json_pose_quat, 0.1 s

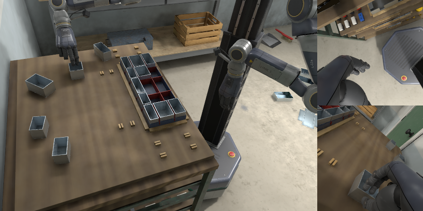R 455 -520 947, 10 14 -99, 57 80 17, 11, tips 15 33 124, 23 59 126, 6 60 125, -10 40 66, -21 39 59. L 140 88 880, -60 23 -76, -75 15 64, 96, tips 15 12 123, 21 -106 124, 4 -106 125, -13 -107 122, -28 -104 102. Base. Camera 1005 242 1576, -61 -37 -70, -56 82 6
{"right": {"position": [0.455, -0.520, 0.947], "rotation": [0.028, 0.303, 0.949, 0.082], "gripper": 0.011, "thumb": [0.015, 0.033, 0.124], "index": [0.023, 0.059, 0.126], "middle": [0.006, 0.060, 0.125], "ring": [-0.010, 0.040, 0.066], "little": [-0.021, 0.039, 0.059]}, "left": {"position": [0.140, 0.088, 0.880], "rotation": [0.176, 0.582, -0.737, -0.294], "gripper": 0.096, "thumb": [0.015, 0.012, 0.123], "index": [0.021, -0.106, 0.124], "middle": [0.004, -0.106, 0.125], "ring": [-0.013, -0.107, 0.122], "little": [-0.028, -0.104, 0.102]}, "base": [0.000, 0.000, 0.000]}

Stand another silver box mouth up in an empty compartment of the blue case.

{"right": {"position": [0.455, -0.520, 0.941], "rotation": [0.029, 0.303, 0.949, 0.082], "gripper": 0.003, "thumb": [0.015, 0.037, 0.124], "index": [0.023, 0.052, 0.125], "middle": [0.006, 0.055, 0.125], "ring": [-0.010, 0.040, 0.065]}}
